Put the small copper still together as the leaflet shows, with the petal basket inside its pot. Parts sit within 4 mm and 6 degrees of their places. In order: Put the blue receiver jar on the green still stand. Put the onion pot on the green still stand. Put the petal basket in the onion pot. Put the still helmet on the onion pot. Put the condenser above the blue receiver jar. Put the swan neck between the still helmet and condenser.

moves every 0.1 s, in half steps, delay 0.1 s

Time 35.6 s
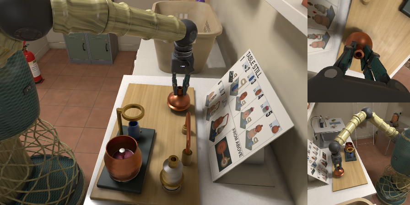C539 R529634436501600500400501502023e433539369

R474422428500498502500e456468442
R470426424e452468440
R466432422e448470440
R464440418e444474438
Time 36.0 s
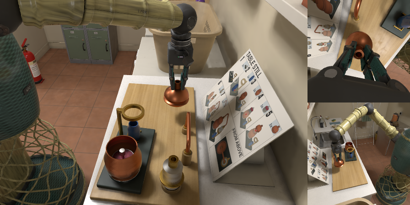C539 R524616420501600500400501501023e424532357

R460444416e444476436
R456448414e440478434
R452456412e438482434
R448464412e436488432
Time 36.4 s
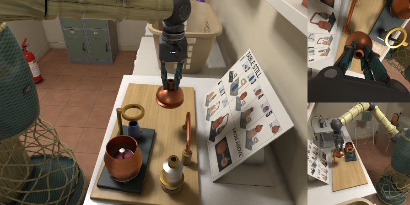C539 R516604403501600500400501501023e412527343

R446470410e434492430
R442478410e432496430
R438486412e430502430
R436496416e430508430
